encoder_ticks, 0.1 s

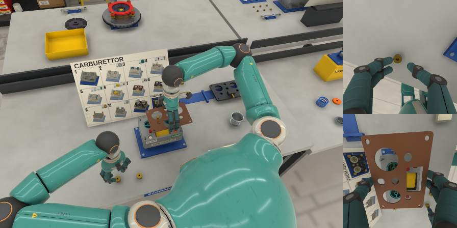R joints 115 57 -69 119 -76 94 108, 400 -83 156, 2 -2 -100, -94 33 -2, 109, tips 0 -64 146, 12 61 146, -12 62 147. L joints 99 80 -73 139 -87 82 -5, 348 200 58, -1 1 -100, 6 -100 -1, 30, tips 0 24 145, 12 -23 147, -12 -23 146. Torso joints 412. Base. Camera -35 287 932, 45 -40 -80, -60 -80 6
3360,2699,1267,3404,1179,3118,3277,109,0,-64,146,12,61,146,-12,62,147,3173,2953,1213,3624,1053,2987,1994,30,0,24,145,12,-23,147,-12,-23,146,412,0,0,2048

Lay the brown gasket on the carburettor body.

3364,2648,1240,3375,1154,3095,3293,94,0,-55,147,12,52,148,-12,55,148,3158,2948,1204,3628,1025,2980,2006,30,0,24,146,12,-23,147,-12,-23,146,412,0,0,2048
